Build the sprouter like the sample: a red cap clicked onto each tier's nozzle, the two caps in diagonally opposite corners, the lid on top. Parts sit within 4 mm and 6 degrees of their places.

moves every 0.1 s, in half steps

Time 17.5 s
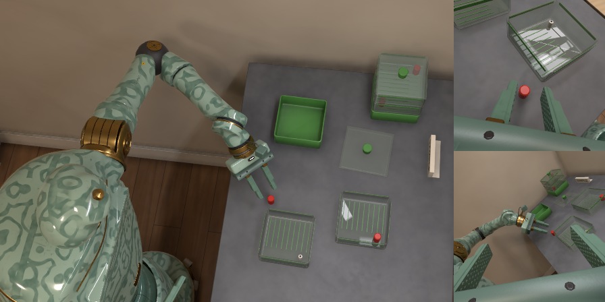C565 R458866338542525587577541451110e414916264 L491937418539571441416500446033e420898504

L507534496
L507540494500500502500
L505536495
L502526498
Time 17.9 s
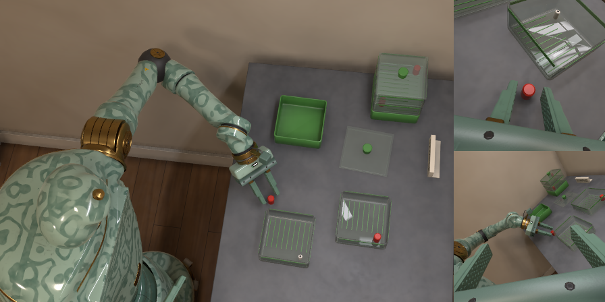C565 R458866338542525587577541451110e414916264 L492944417538571441416499446033e420903501

L500514500
hold
hold
hold
L500498500500500500466
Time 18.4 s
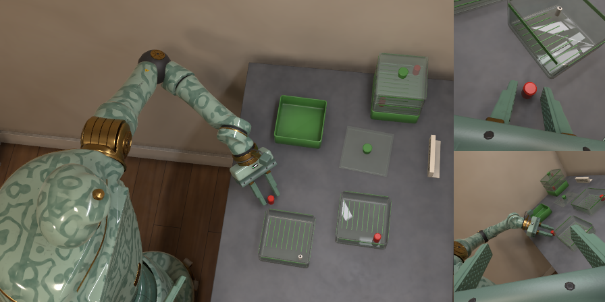C565 R458866338542525587577541451110e414916264 L492945417538571441416499446033e420904501

hold
hold
hold
L500490500
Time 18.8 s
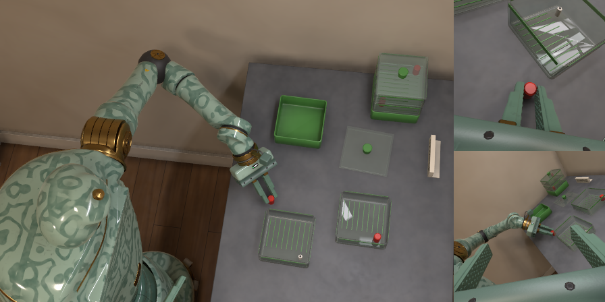C565 R458866338542525587577541451110e414916264 L493945417538571441416499446016e420904501

L504474501
L518454500
L538436496
L555430480
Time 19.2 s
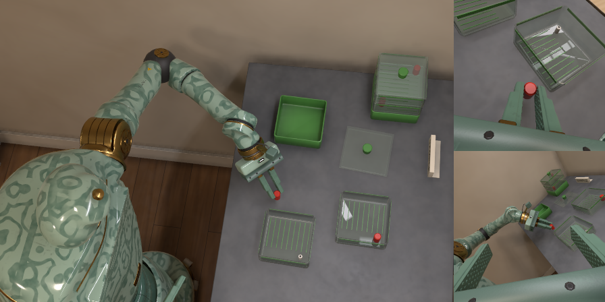C565 R458866338542525587577541451110e414916264 L498935417538571441416499446016e424902500

L563436458
L562448434500498498500
L556462415
L545476403
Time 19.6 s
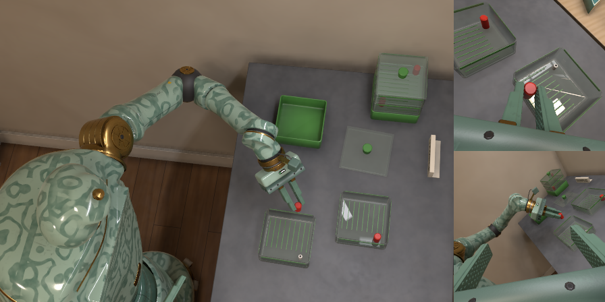C565 R458866338542525587577541451110e414916264 L511925402538571441416499445016e441907488

L531492397
L515506399
L495518407
L478522427
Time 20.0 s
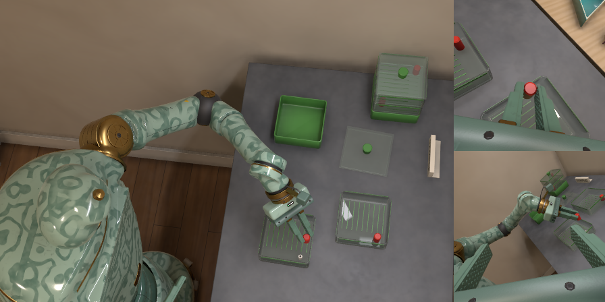C565 R458866338542525587577541451110e414916264 L513927381538571441416500445016e453912472

L472522455
L477514478
L486506493
hold
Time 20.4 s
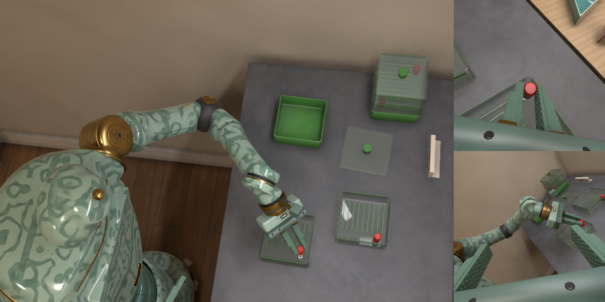C565 R458866338542525587577541451110e414916264 L509930377539571441416500445016e453915468

hold
hold
L502512500500502502500
L504528499
L502540500
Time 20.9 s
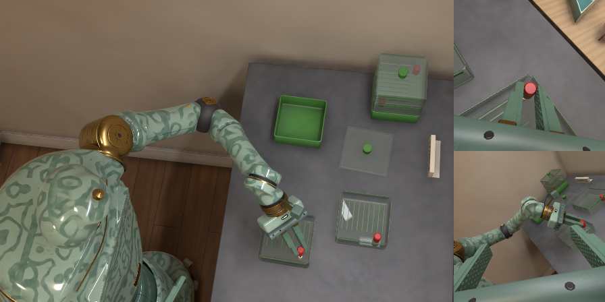C565 R458866338542525587577541451110e414916264 L509932377537571441416499446016e453916468

L500542500e483524495
L498536500
L498528500
L500514500
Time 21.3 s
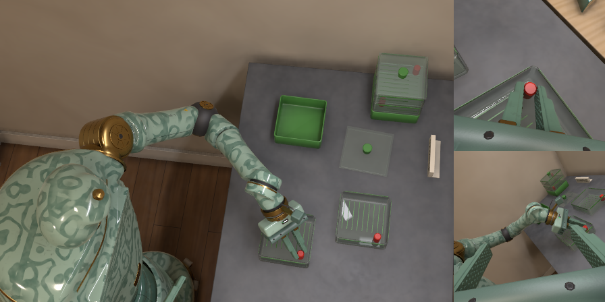C565 R458866338542525587577541451110e414916264 L509940377538571441416499446016e450920468

hold
hold
L498498500
L498500500
L498508500
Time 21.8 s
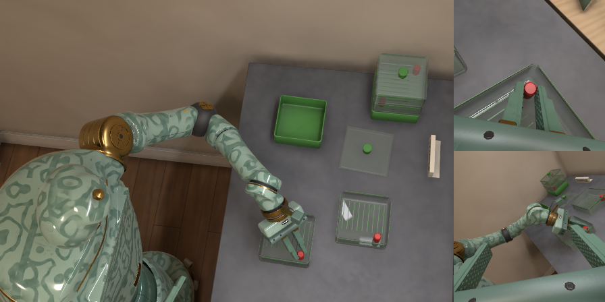C565 R458866338542525587577541451110e414916264 L509941377538571441416499446016e449920468

L500518500
L500524500
L498526500
L498536500502498502500
